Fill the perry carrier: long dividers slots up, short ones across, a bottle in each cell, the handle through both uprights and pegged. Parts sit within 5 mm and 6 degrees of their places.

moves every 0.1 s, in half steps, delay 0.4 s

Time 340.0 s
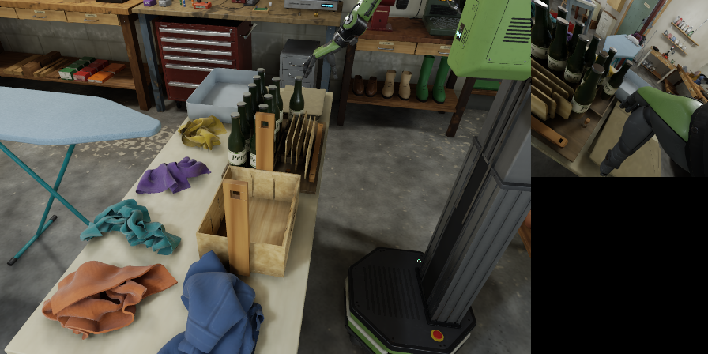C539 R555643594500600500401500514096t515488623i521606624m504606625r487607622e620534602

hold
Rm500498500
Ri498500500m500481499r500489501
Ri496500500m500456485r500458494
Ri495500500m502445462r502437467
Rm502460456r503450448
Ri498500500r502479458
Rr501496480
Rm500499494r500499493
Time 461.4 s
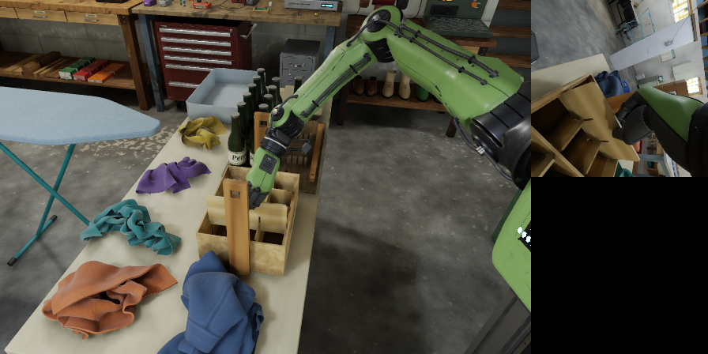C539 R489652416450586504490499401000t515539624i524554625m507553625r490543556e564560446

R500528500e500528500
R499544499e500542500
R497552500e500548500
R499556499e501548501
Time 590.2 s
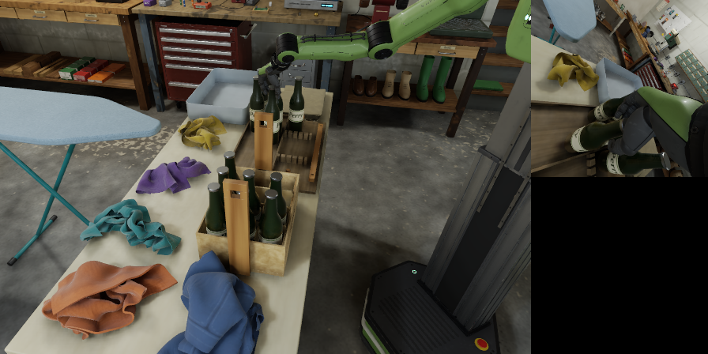C539 R506641550519597515436500577042t515518624i524575626m507575626r490540566e587588527

Ri500494500m500494500
Rt500504500i500494500m500494500
Rt500504500i500494500m500494500
Rt500504500i500494500m500494500
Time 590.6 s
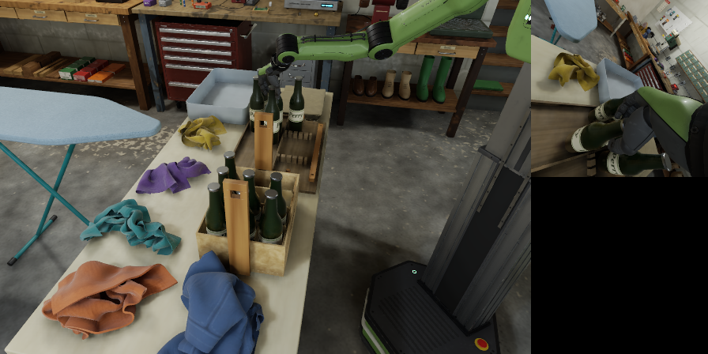C539 R506641550519597515436500577037t515521624i524572626m507572626r490540566e587588527

Rt500501500i500498499m500497499
Rt501511497i499494498m499495497r500500499
Rt502523493i498489496m499490495r500500497
Rt503531488i497484494m499486493
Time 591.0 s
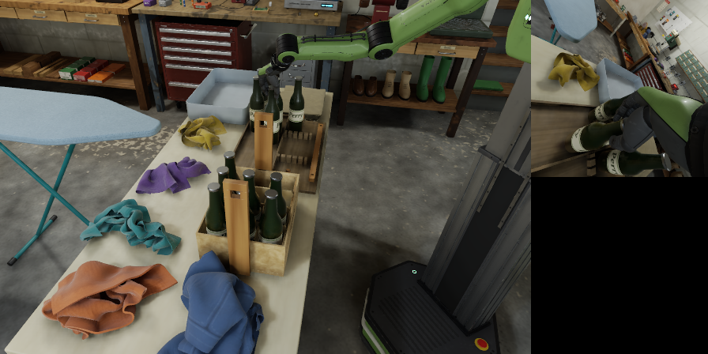C539 R506641550519597516436500577025t515526625i524565626m507565626r490540566e587588527

Rt503529489i497484495r500500497
Rt503529489i497484495m500485494r500500497
hold
Rr500500497
hold
R500498500r500501497
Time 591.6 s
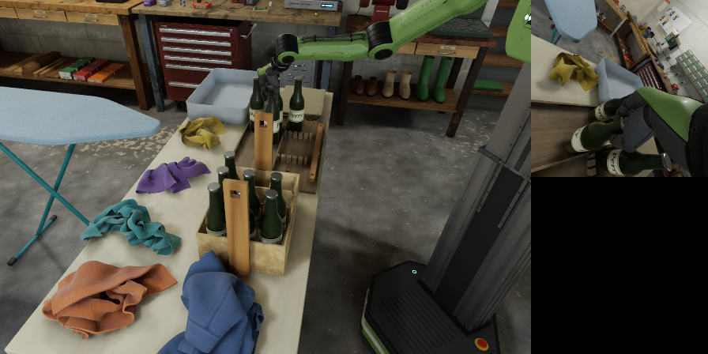C539 R506642550519597515436500577021t515528624i524564625m506564625r490540563e587588527

R500488500500504500500
R500476497500508500500
R498462496500508500500r500501499
R499454489500508500500
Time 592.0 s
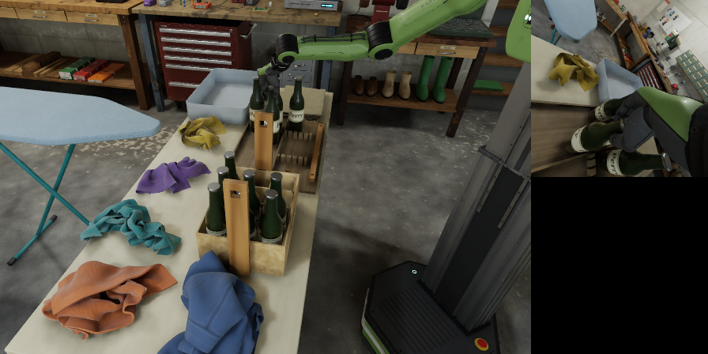C539 R506641550519597515436500577021t515528624i524564625m507564625r490540559e587588527

R498450469498500496500
R500456446497490492500r500501499
R500464425495480488500
R501468409494474486500
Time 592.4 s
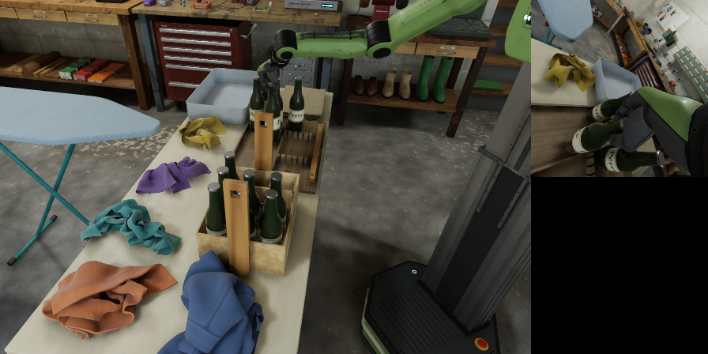C539 R506637550520597514440500580021t516528624i524564626m507564625r490541557e587587527

R503470401494468486500
R506470398492466488500
R506470398492466488500
R506470401492466488500
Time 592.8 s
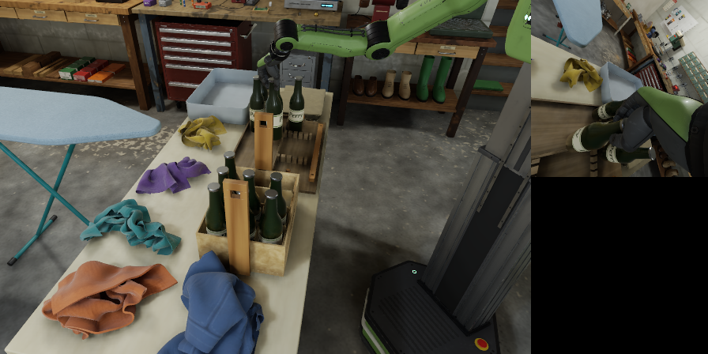C539 R506629538525596514433506574021t516528624i524564626m507563625r490543556e585587525

R507470402491466489500
R509470400492466491500
R507470402491464492500
R509472403491464492500t501530489r500501500
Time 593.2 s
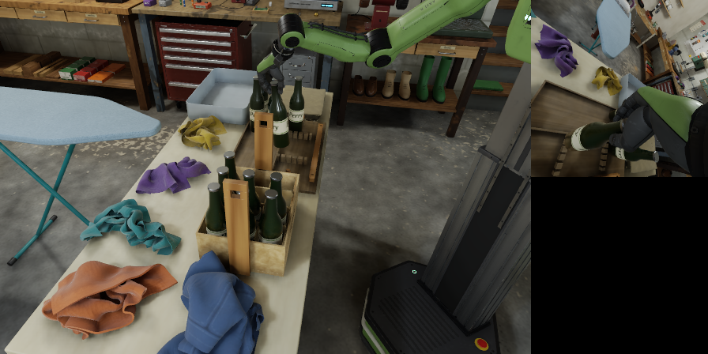C539 R508624517529594516418516555021t516528624i524564626m507563625r490543556e584590517

R508472405491464495500
R508474408491466495500
R504478409491466498500
R499480411492464500500
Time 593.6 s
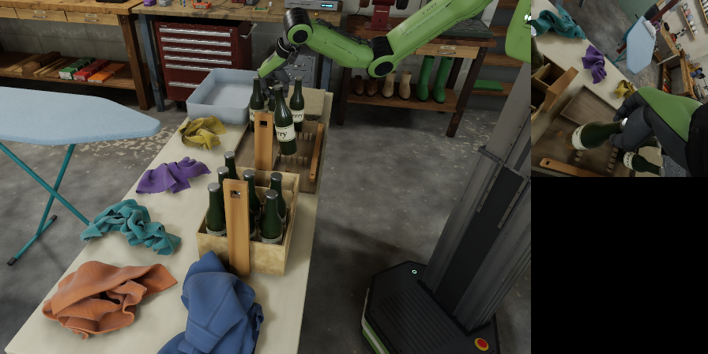C539 R510618498531593519408524531021t516528624i523564626m507563625r490543556e582593507

R494484414493464502500
R488486417493464505500t500530488
R480490420493466507500
R473494425495466512500
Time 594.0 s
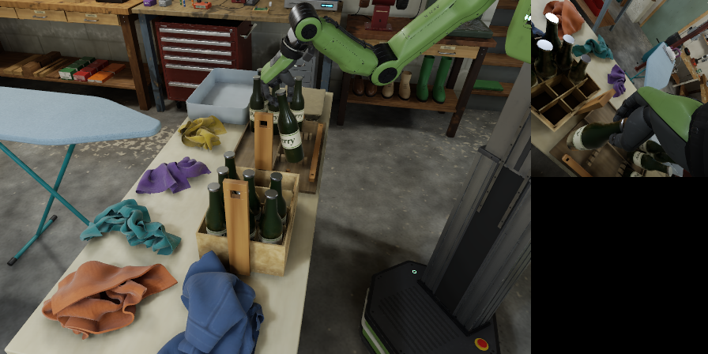C539 R511614479527594521404527506021t516528624i523564626m507563625r490544556e581595496

R466498427495468514500
R462500431495468517500
R463500440497472519500
R466498448497476519500
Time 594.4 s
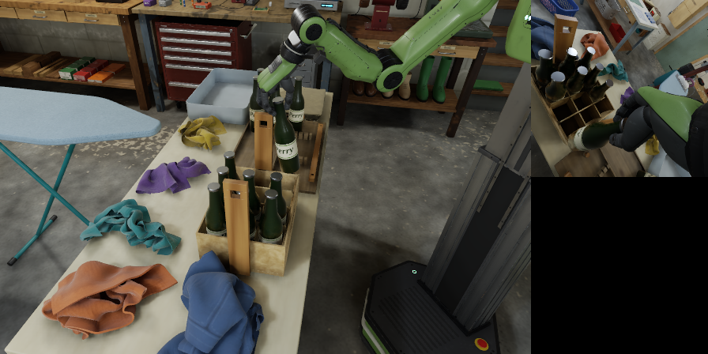C539 R508612463518596523405522479021t516528624i523564626m507563625r490544556e581595485

R471500458498482517500
R476500467498486514500
R482498476499490510500
R488496481500492508500
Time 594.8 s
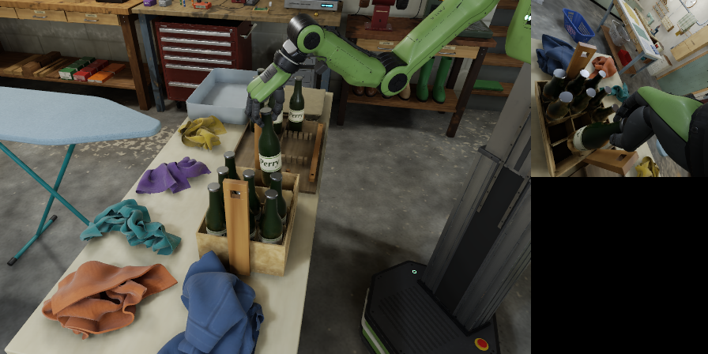C539 R499613450501597522410510459021t516528624i523564626m507563625r490544556e581594477

R492494485499494507500
R495496490
R498496496500498503500
hold
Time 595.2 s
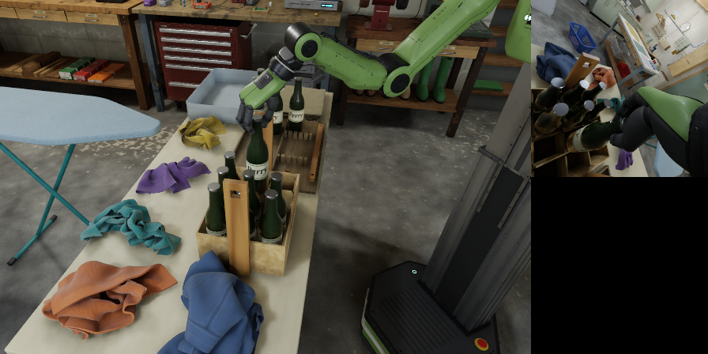C539 R494614443490597521414502450021t515528624i523564626m507563625r490544556e581593474

hold
hold
hold
R504494501
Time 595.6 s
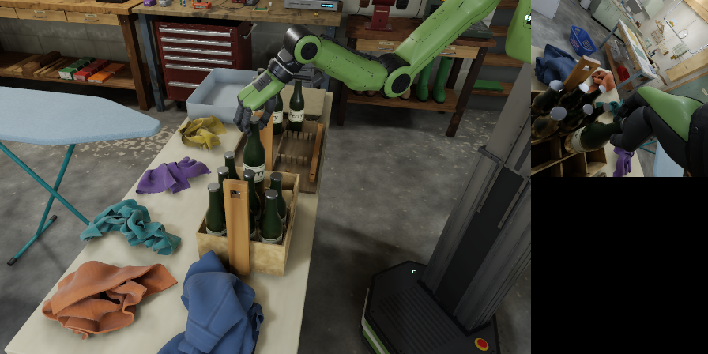C539 R493614441487597521415500447021t515528624i523564626m507564626r490544556e581593473

hold
R504494501
hold
hold
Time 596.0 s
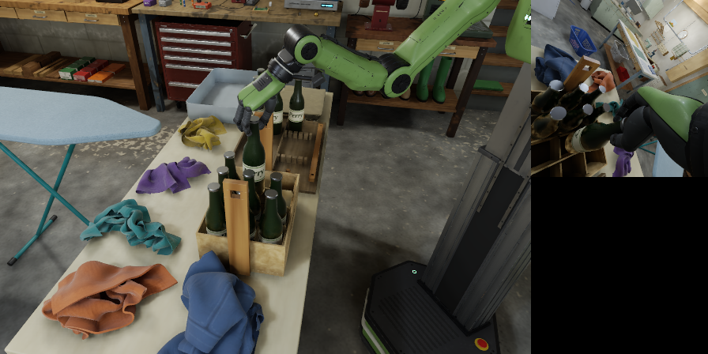C539 R493614441487597520415499447021t515528624i523564626m507564626r490544556e581593473

hold
R503496497
R503498494500498497500
R503502494
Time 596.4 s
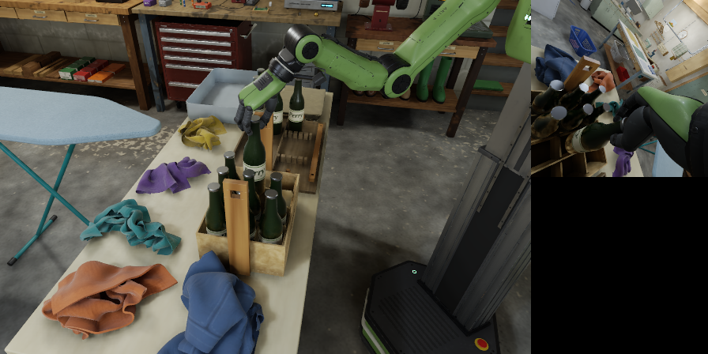C539 R493613442487597520415499448021t515528624i523564626m507564626r490544556e581593473

R503504497500500500500
R503506500
R503508500
R503512500
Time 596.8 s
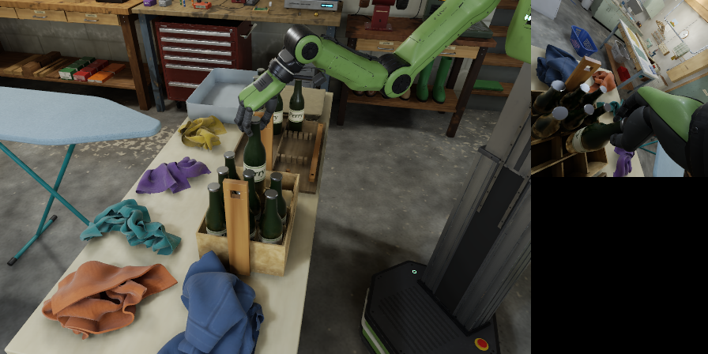C539 R493614441488597521415501447021t515528624i523564626m507564626r490544556e581593472

R503518500
R501524499
R501530499
R503540500500498500500
